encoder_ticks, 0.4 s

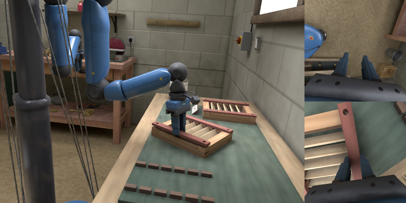R joints 49 -7 120 -5 -107 -148, 280 -473 1010, 2 -14 -99, -99 -13 0, 28. L joints 51 1 128 0 -113 -102, 314 502 1091, 16 20 -97, 76 60 25, 37. Torso joints 838. Base. Camera -377 -1051 1388, 63 72 -30, 76 -65 6
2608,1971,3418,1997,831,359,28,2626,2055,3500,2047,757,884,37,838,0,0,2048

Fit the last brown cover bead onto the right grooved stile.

2610,1967,3387,1999,864,360,0,2621,2054,3502,2044,756,887,37,838,0,0,2048
